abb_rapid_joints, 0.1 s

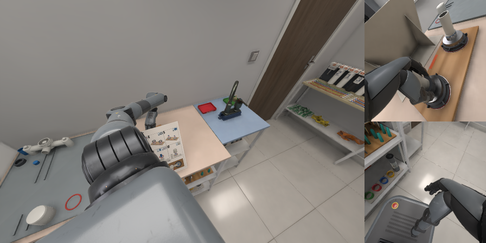R joints -14 13 -33 52 -148 16 -162, 190 -65 578, -37 37 -85, 90 -9 -43, 96, tips 17 -13 122, 29 106 123, 6 107 125, -18 107 121. L joints 2 65 -7 54 83 -107 -165, 254 655 903, 2 -1 -100, 69 73 1, 42, tips 17 -17 123, 26 -74 124, 6 -76 124, -14 -43 56. Torso joints 808. Base. Head 54 46. Camera 98 66 1564, 41 56 -72, 81 -59 0
T_ROB_R: MoveAbsJ [-14.4,12.8,-32.6,52.2,-148.4,15.9,-162.3], vmax, fine, tool0;
T_ROB_R: g_MoveTo 96.0;
T_ROB_R: Set_thumb [16.9,-12.7,121.9];
T_ROB_R: Set_index [29.1,106.0,123.5];
T_ROB_R: Set_middle [5.6,107.1,124.6];
T_ROB_R: Set_ring [-18.0,106.9,121.1];
T_ROB_L: MoveAbsJ [1.6,64.8,-6.8,54.2,82.6,-106.7,-164.5], vmax, fine, tool0;
T_ROB_L: g_MoveTo 41.7;
T_ROB_L: Set_thumb [17.0,-16.6,123.3];
T_ROB_L: Set_index [26.0,-73.7,124.0];
T_ROB_L: Set_middle [5.6,-75.9,124.0];
T_ROB_L: Set_ring [-13.6,-43.2,56.3];
Set_torso [807.8];
Set_base [0.0,0.0,0.0];
Set_head [54.0,45.8];

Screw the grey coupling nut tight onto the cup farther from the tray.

T_ROB_R: MoveAbsJ [-14.5,12.8,-32.5,52.3,-148.4,15.9,-162.3], vmax, fine, tool0;
T_ROB_R: Set_thumb [16.8,-12.7,121.9];
T_ROB_R: Set_index [29.1,105.9,123.5];
T_ROB_R: Set_middle [5.6,107.0,124.6];
T_ROB_R: Set_ring [-18.0,106.8,121.1];
T_ROB_L: MoveAbsJ [1.5,64.8,-6.9,54.4,82.5,-106.8,-164.2], vmax, fine, tool0;
T_ROB_L: g_MoveTo 26.6;
T_ROB_L: Set_thumb [17.0,-24.5,122.3];
T_ROB_L: Set_index [26.0,-71.8,124.1];
T_ROB_L: Set_middle [5.6,-72.9,123.0];
T_ROB_L: Set_ring [-13.4,-42.5,56.8];
Set_head [53.9,45.8];
